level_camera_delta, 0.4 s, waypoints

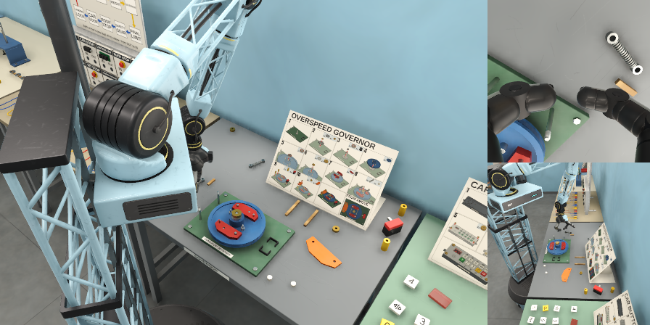R -170 1068 1105, 0 100 -1, 9 1 100, 19, tips 0 -24 158, 30 124 157, 0 18 160, -30 124 157. Base. Camera 1151, 0 66 75, 100 0 0

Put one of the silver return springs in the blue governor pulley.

R477523537501444500499t500502500i500501500m500501500r500500499 B500500500
